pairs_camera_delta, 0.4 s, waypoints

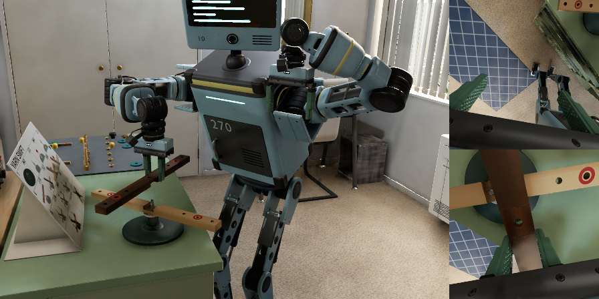R -211 80 1343, -1 95 32, -91 -14 38, 35. L 174 -104 1198, -2 95 32, -78 -21 59, 110. Base. Camera 643, 1 -95 -31

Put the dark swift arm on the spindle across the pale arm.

R: position x=+42 y=+29 z=-59 rotation rx=-0.6 ry=+3.7 rz=+1.5 grip=-12 | L: position x=+0 y=+0 z=+0 rotation rx=+0.0 ry=+0.0 rz=+0.0 | base forward=+0 left=+0 turn_left=+0.0
